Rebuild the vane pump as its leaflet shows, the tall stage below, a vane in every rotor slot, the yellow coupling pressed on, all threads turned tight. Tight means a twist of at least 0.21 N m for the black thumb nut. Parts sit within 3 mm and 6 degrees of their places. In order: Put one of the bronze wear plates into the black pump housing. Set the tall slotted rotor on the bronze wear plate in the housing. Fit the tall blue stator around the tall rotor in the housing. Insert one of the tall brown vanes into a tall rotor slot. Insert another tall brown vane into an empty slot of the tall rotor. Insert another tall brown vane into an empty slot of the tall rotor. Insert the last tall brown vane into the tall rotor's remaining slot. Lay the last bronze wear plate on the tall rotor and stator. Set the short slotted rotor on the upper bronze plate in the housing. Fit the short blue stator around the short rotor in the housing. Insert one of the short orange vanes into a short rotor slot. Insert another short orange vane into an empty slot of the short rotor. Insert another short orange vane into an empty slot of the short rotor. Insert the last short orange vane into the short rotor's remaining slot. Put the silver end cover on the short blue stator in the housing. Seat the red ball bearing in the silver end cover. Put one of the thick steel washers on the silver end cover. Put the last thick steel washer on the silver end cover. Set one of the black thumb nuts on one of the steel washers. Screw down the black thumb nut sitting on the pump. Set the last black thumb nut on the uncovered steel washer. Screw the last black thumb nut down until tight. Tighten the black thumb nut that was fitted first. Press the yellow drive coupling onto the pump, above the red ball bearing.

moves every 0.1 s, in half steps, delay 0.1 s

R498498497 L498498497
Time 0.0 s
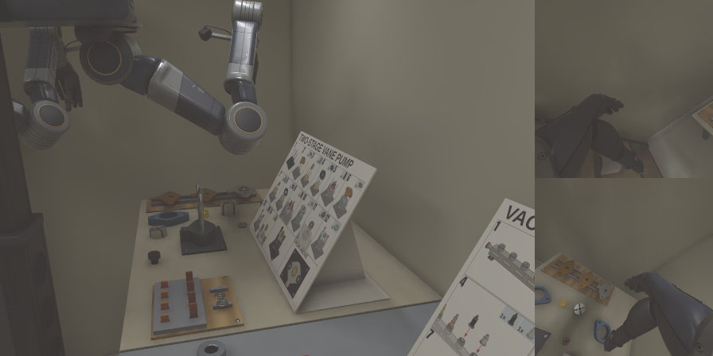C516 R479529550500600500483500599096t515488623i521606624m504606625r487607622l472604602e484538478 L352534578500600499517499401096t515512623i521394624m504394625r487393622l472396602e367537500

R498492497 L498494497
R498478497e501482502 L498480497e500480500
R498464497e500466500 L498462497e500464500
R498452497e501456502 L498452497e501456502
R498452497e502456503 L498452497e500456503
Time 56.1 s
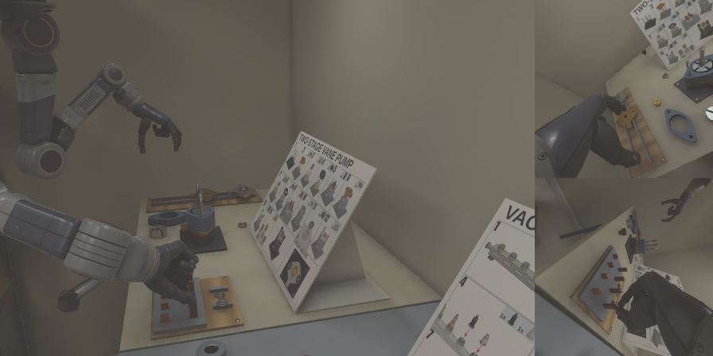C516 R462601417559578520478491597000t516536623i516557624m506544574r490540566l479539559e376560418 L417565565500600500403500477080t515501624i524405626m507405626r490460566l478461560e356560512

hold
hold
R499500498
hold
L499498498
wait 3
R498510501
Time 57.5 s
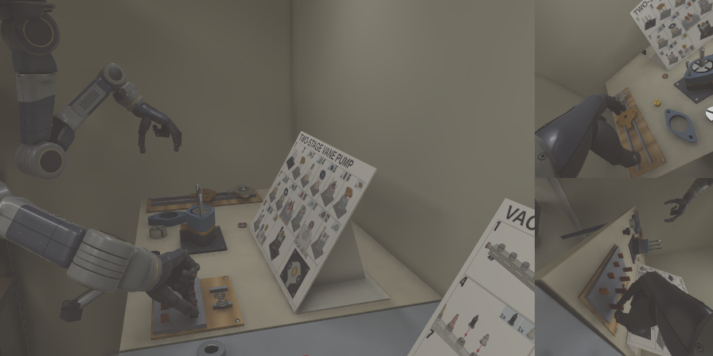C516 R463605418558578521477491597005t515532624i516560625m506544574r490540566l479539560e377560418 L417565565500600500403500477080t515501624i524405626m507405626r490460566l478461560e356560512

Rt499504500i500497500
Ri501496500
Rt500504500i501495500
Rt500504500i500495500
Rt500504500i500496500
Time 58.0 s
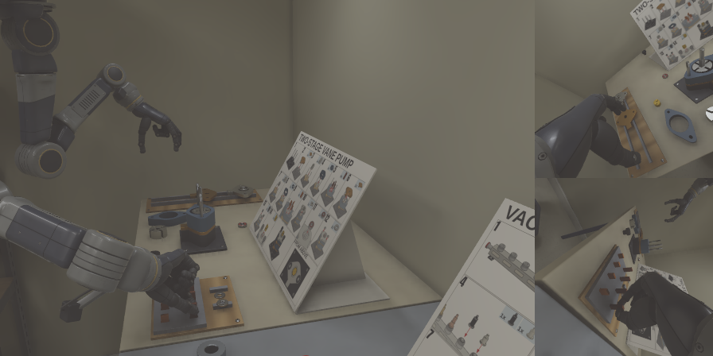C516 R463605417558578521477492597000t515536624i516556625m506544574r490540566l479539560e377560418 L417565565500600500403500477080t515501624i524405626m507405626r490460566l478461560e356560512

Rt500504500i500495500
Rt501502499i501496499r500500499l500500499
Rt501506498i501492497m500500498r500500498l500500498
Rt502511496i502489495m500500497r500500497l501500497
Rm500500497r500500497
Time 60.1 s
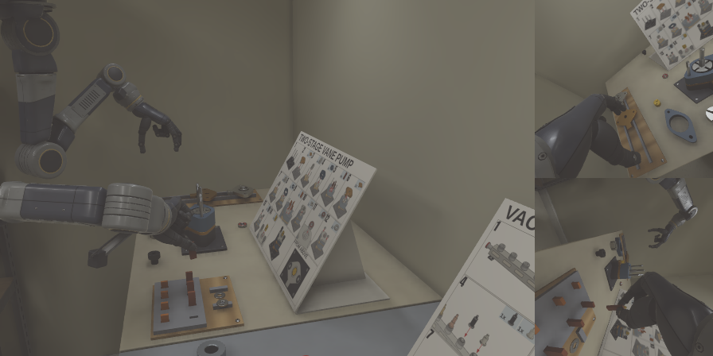C516 R457589450554572543454482587000t514539624i517554626m506545563r490543556l478542551e371559417 L417565565500600500403500477080t515501624i524405626m507405626r490460566l478461560e356560512

R483468593511496494500
R482468595512502496500
R480468593512508496500
R480468593511514494500
R482468595511518494500
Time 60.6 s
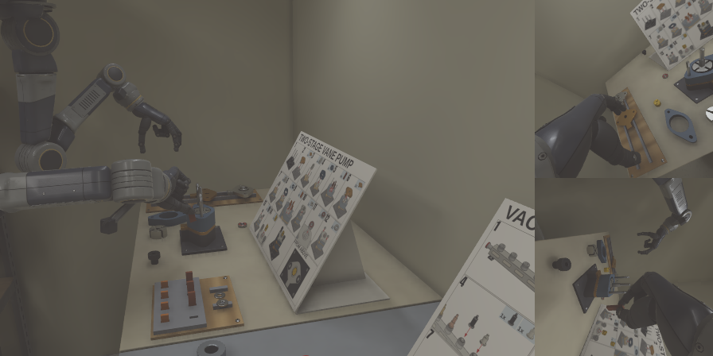C516 R453580477557565549454475586000t514539624i517554626m506545563r490543556l478542551e366558414 L417565565500600500403500477080t515501624i524405626m507405626r490460566l478461560e356560512

R482470595511520494500 L499500498
R482476592511522494500
R483486583512520496500
R488512560509514496500
R493536533505508496500t503511497e501500502
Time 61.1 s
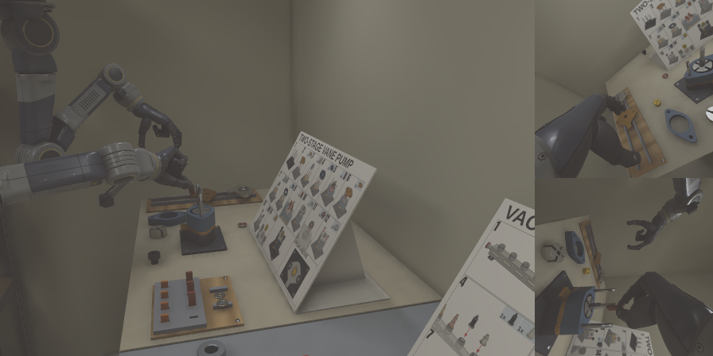C516 R448574502568559544469468590000t514539624i517554626m506545563r490543556l478542551e364558410 L417565565500600500403500477080t515501624i524405626m507405626r490460566l478461560e356560512

R497550512503504498500
R498550501
R499530498
R500508497
hold
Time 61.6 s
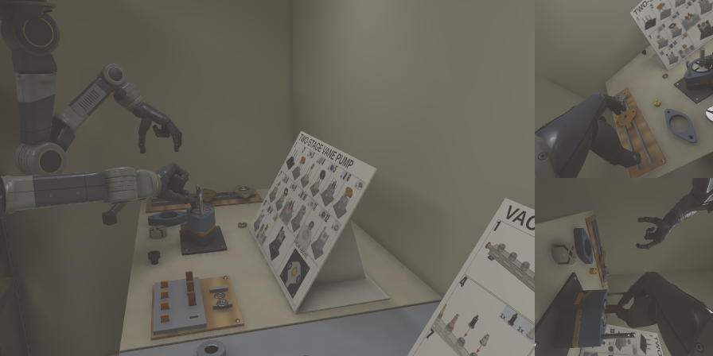C516 R448585505570557543471467590000t515539624i517554626m506545563r490543556l478542551e364558410 L417565565500600500403500477080t515501624i524405626m507405626r490460566l478461560e356560512

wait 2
R497504500
R496508501
R497508500
R497508500497500500500
R496506501488502497500
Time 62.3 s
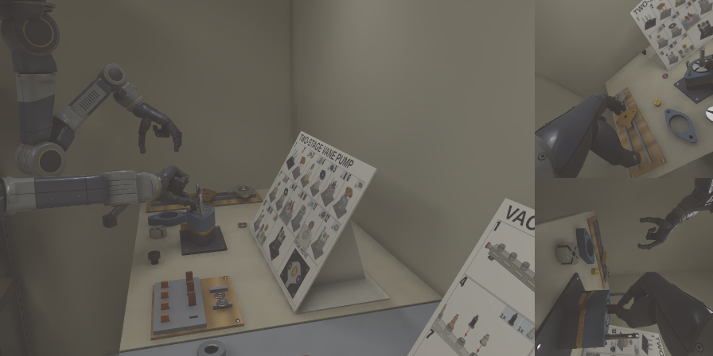C516 R448586505570557543471467590000t515539624i517554626m506545563r490543556l478542551e364558410 L417565565500600500403500477080t515501624i524405626m507405626r490460566l478461560e356560512

R494504502476506495500
R497504502474508495500
R497504502474506495500
R498504501479504499500
R500506503485504504500
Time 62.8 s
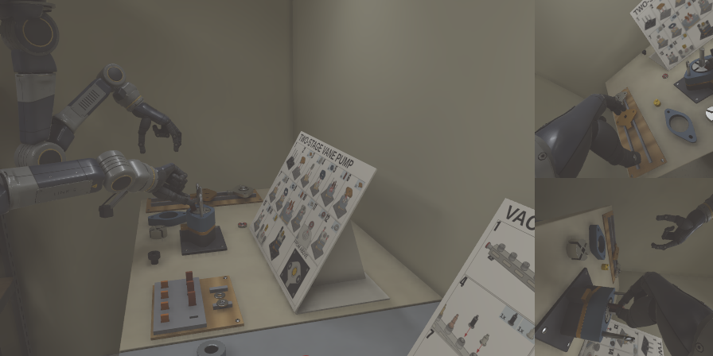C516 R447586506574561528474488596000t515539624i516554626m506545563r490543556l478542551e366558411 L417565565500600500403500477080t515501624i524405626m507405626r490460566l478461560e356560512

R500506507487504510500
R500508507484502512500
R502506503488502507500
hold
hold
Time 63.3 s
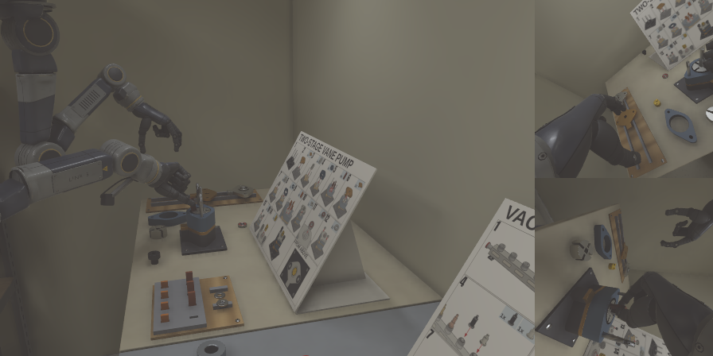C516 R448587507571568518477497597000t515539624i516553626m506545563r490543556l478542551e374560411 L417565565500600500403500477080t515501624i524405626m507405626r490460566l478461560e356560512

hold
R498496497508498501500
R499488496516496501500
R501488492523496497500
R497492490529494498500
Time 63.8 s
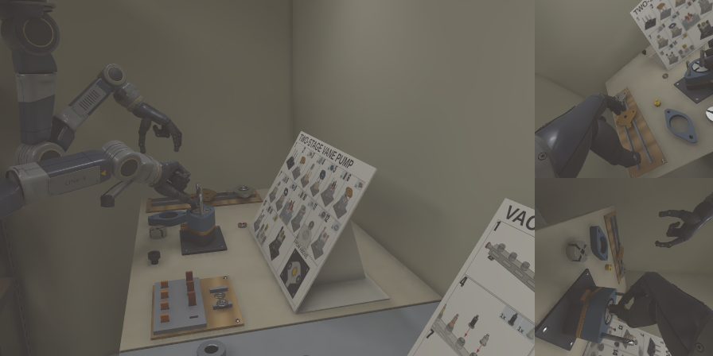C516 R448586507570566525475489596000t516538625i517553626m506545563r490543556l478542551e371559411 L417565565500600500403500477080t515501624i524405626m507405626r490460566l478461560e356560512

R499496488532494499500
R502496489532494499500
R503496490522498499500
hold
hold
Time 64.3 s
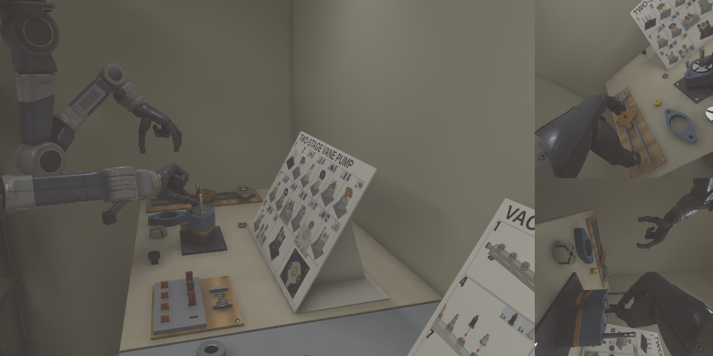C516 R448585505570557543472467590000t516538625i517553626m506545563r490543556l478542551e364558410 L417565565500600500403500477080t515501624i524405626m507405626r490460566l478461560e356560512

hold
hold
R494508499
R493516500
R494516499
R496510498499500498500
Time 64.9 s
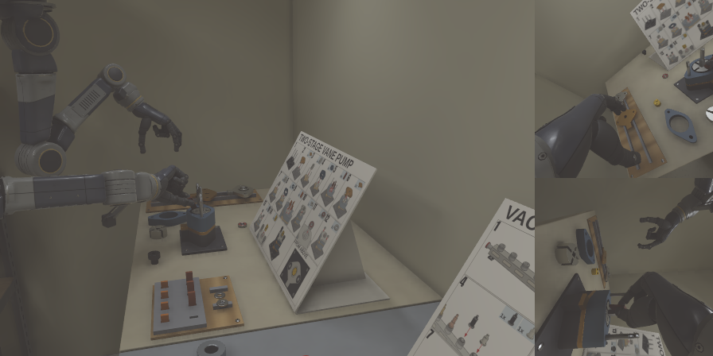C516 R448587505570557543472467590000t516538625i517553626m506545563r490543556l478542551e364558410 L417565565500600500403500477080t515501624i524405626m507405626r490460566l478461560e356560512

R497504500488504497500
R496502501476506495500
R496500501472506493500
R498500501474506495500
R500500500482506499500
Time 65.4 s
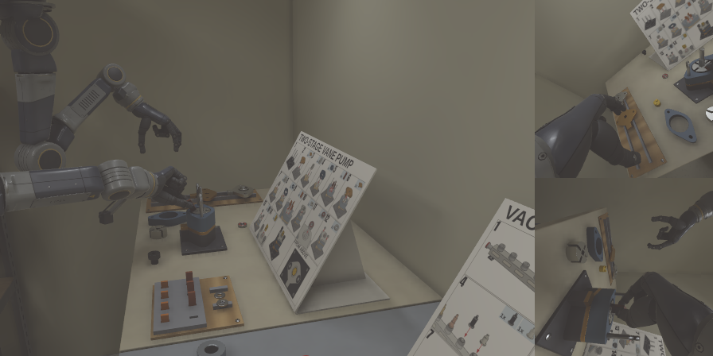C516 R447588505573560532474481595000t515538625i516554626m506545563r490543556l478542551e364558411 L417565565500600500403500477080t515501624i524405626m507405626r490460566l478461560e356560512

R500502503487504503500
R499502506486502508500
R500504507486502511500
R501506504490502507500
hold
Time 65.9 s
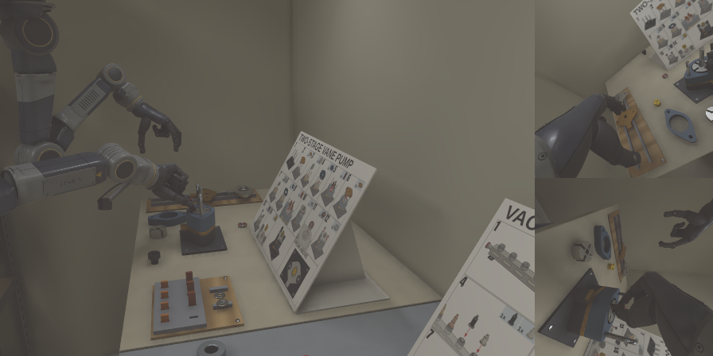C516 R447588506572567520478495597000t515538624i516553626m506545563r490543556l478542551e370559412 L417565565500600500403500477080t515501624i524405626m507405626r490460566l478461560e356560512

R500506500
R500506500498500501500
hold
hold
R499500498506498501500
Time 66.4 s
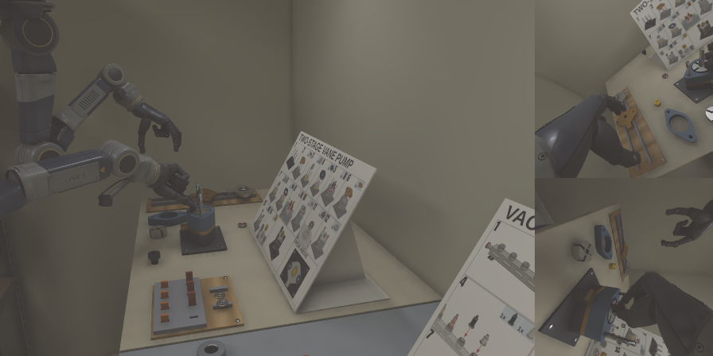C516 R447588506571568518478497598000t515538624i516553626m506545563r490543556l478542551e372559412 L417565565500600500403500477080t515501624i524405626m507405626r490460566l478461560e356560512

R499492496514496502500
R498492494523494500500
R498492491532492499500
R499496488533492497500
R500496487530494497500
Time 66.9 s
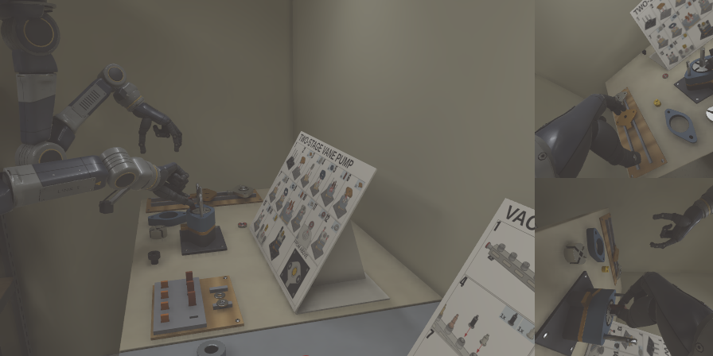C516 R447586506570563535473478594000t515538625i517553626m506545563r490543556l478542551e364558411 L417565565500600500403500477080t515501624i524405626m507405626r490460566l478461560e356560512

R501498492520498497500
hold
R499498498
hold
hold
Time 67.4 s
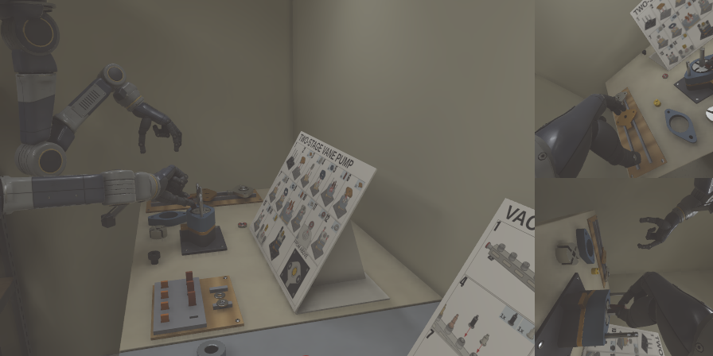C516 R448586505570557543472467590000t515538625i517553626m506545563r490543556l478542551e363557411 L417565565500600500403500477080t515501624i524405626m507405626r490460566l478461560e356560512

hold
R499502498501502504500
R499506498500504507500
R499508498
R499506498497502500500
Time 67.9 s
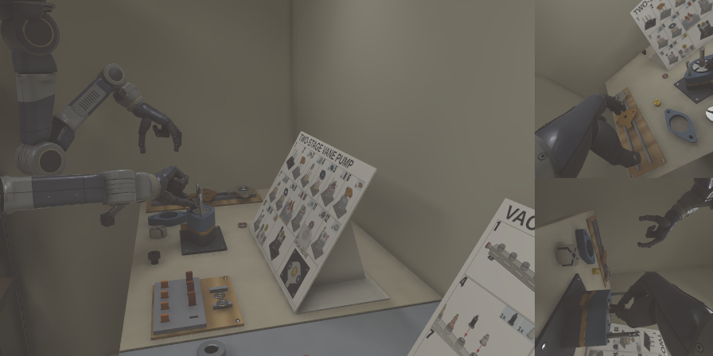C516 R448587505569559542474466591000t515538625i517553626m506545563r490543556l478542551e363557411 L417565565500600500403500477080t515501624i524405626m507405626r490460566l478461560e356560512

R497504500488504497500
R496500501476506495500
R496496501474506495500
R497496500475506494500e497500515
R497498500480504497500
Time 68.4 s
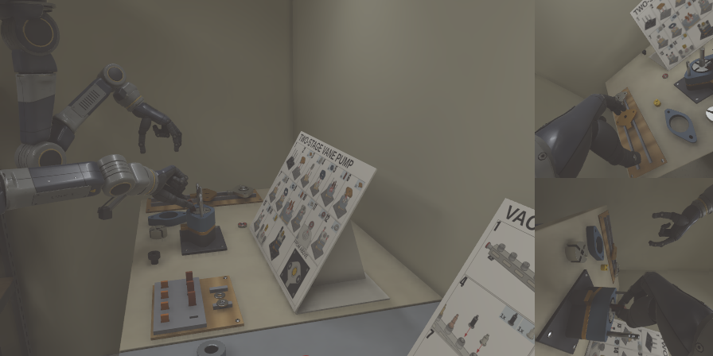C516 R447587505572563528477483596000t516538625i517553626m506545563r490543556l478542551e363558411 L417565565500600500403500477080t515501624i524405626m507405626r490460566l478461560e356560512

R498500501487504503500
R501502504488502507500
R502504506484502509500
R502504503490502507500
R500500500497502502500
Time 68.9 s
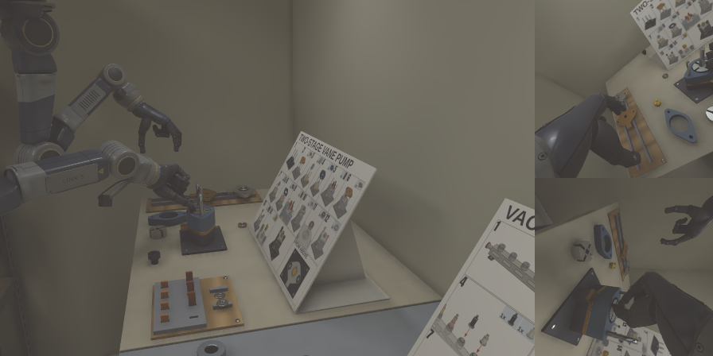C516 R448588506570569517480496598000t516538625i517554626m506545563r490543556l478542551e369559413 L417565565500600500403500477080t515501624i524405626m507405626r490460566l478461560e356560512

R496498498
hold
hold
hold
hold
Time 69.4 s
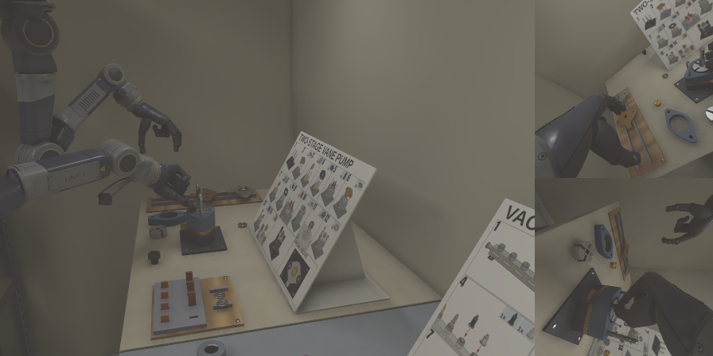C516 R448588506570570516481497598000t516538625i517553626m506545563r490543556l478542551e371559413 L417565565500600500403500477080t515501624i524405626m507405626r490460566l478461560e356560512

hold
hold
R499500496
hold
hold
R502502499502498509500
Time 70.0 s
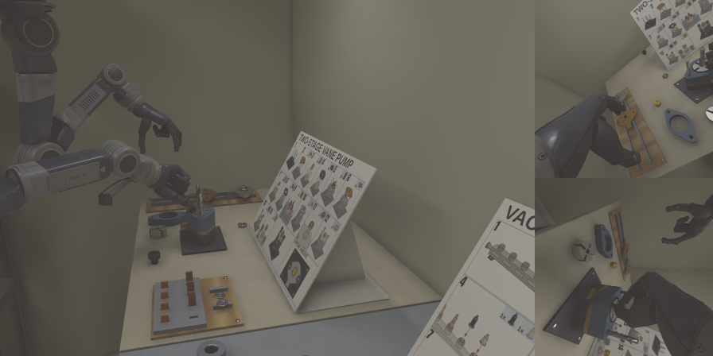C516 R448588506570570516481497598000t516538625i517554626m506545563r490543556l478542551e370559413 L417565565500600500403500477080t515501624i524405626m507405626r490460566l478461560e356560512

R504504499502498516500
R504506499503498510500
R503510498504500505500
R502510499504500502500
R502508499
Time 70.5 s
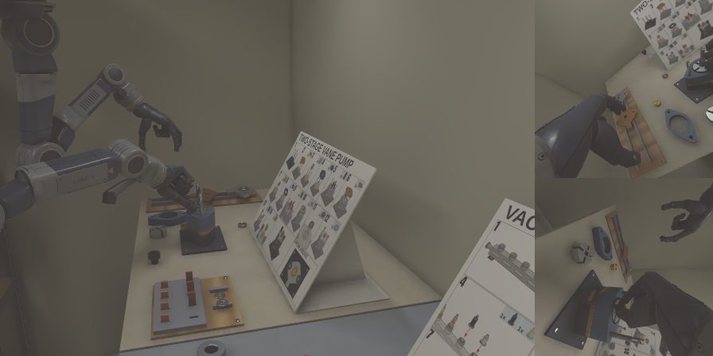C516 R449590506564575519480493598000t515539624i517554626m506545563r490543556l478542551e375560412 L417565565500600500403500477080t515501624i524405626m507405626r490460566l478461560e356560512

R500506497
Rt502509497i501492497
R500502497t501503499i500497499
Rt501499500i500501500
Rt501497500i500501500
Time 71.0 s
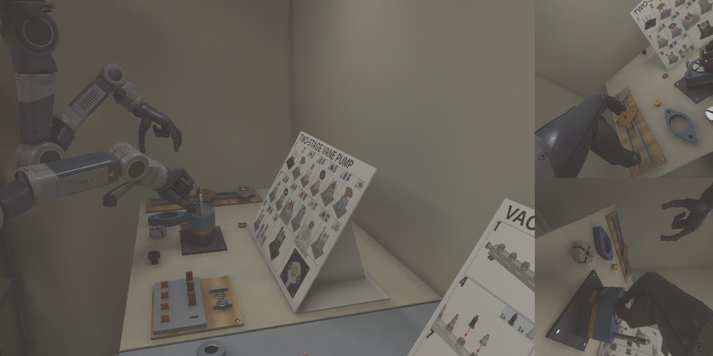C516 R449591506564574519480492598000t514539624i516555626m506545563r490543556l478542551e375560412 L417565565500600500403500477080t515501624i524405626m507405626r490460566l478461560e356560512

Rt501496500i500502499
Rt501495500i500503499
Rt501495501i500503500
Rt502494501
hold
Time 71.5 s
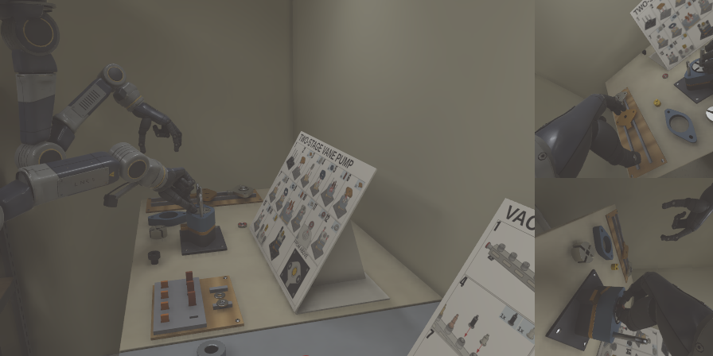C516 R449591506564574519480492598000t514536624i516558625m506545563r490543556l478542551e375560412 L417565565500600500403500477080t515501624i524405626m507405626r490460566l478461560e356560512

Rt503495501
Rt500501500
Rt500501500
hold
R499494498
R497462500
R497426500i500501500m500500502r500499502l500499501
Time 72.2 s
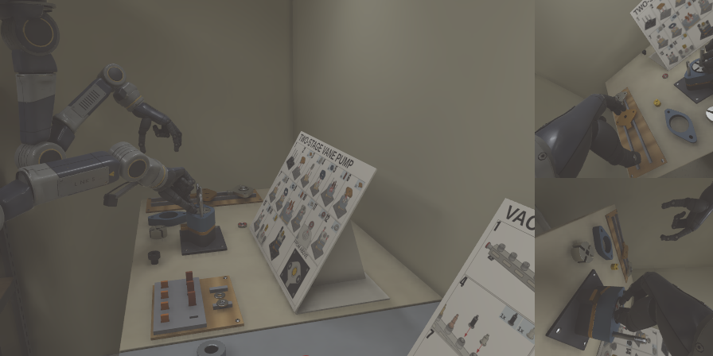C516 R449590506564575519480492598004t515533624i516559626m506545563r490543556l478542551e375560412 L417565565500600500403500477080t515501624i524405626m507405626r490460566l478461560e356560512

R499410498m500497504r500496503l501498505
R499408498m500500505r500499505l500499503
R499410498m500500504r500499503l501498504
R499418498m500500507r499501505l501498503
R499448498
